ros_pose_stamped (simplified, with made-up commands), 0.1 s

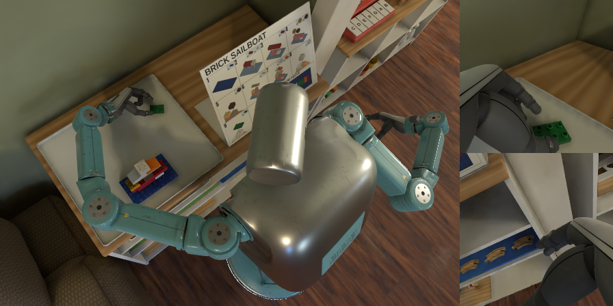R 77 -421 738, 26 79 -55, 76 -52 -40, 96, tips 15 -12 123, 21 106 124, 4 106 125. L 641 99 816, -48 -60 -64, -78 63 0, 23, tips 15 -21 124, 15 -74 126, 6 -44 74. Base. Camera 99 328 1823, 22 -29 -93, -69 -72 6
right_pose: {position: {x: 0.0775, y: -0.4212, z: 0.7384}, orientation: {x: -0.817, y: -0.327, z: -0.304, w: 0.365}}
right_gripper: {position: 0.0960}
right_thumb: {thumb_x: 0.0150, thumb_y: -0.0120, thumb_z: 0.1231}
right_index: {index_x: 0.0212, index_y: 0.1056, index_z: 0.1242}
right_middle: {middle_x: 0.0040, middle_y: 0.1063, middle_z: 0.1253}
left_pose: {position: {x: 0.6413, y: 0.0994, z: 0.8156}, orientation: {x: 0.391, y: -0.818, z: 0.182, w: 0.381}}
left_gripper: {position: 0.0227}
left_thumb: {thumb_x: 0.0150, thumb_y: -0.0209, thumb_z: 0.1242}
left_index: {index_x: 0.0148, index_y: -0.0735, index_z: 0.1256}
left_middle: {middle_x: 0.0060, middle_y: -0.0437, middle_z: 0.0742}
base: {forward: 0.0000, left: 0.0000, turn_left: 0.000}

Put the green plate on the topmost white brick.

left_pose: {position: {x: 0.6369, y: 0.0936, z: 0.8006}, orientation: {x: 0.391, y: -0.818, z: 0.183, w: 0.381}}
left_gripper: {position: 0.0231}
left_thumb: {thumb_x: 0.0152, thumb_y: -0.0212, thumb_z: 0.1242}
left_index: {index_x: 0.0148, index_y: -0.0729, index_z: 0.1256}
left_middle: {middle_x: 0.0058, middle_y: -0.0438, middle_z: 0.0742}
